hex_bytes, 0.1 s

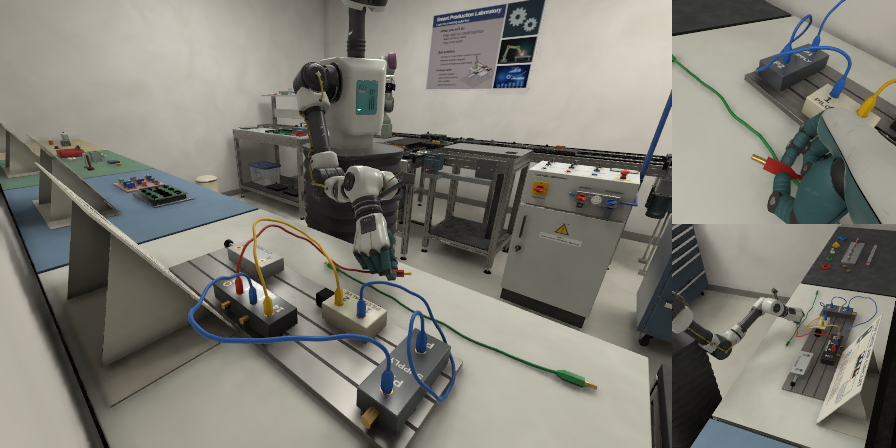R 123 347 557, 40 90 -15, -27 -5 -96, 1, tips 18 36 106, 18 58 108, 6 45 63, -10 41 57, -21 41 52. Base. Camera 385, 0 38 92, 100 0 0

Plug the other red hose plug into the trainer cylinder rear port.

7D18077D681981D72CFFF7F47DC8297F281B81C80080C7F78048097E97F68167EF800800800
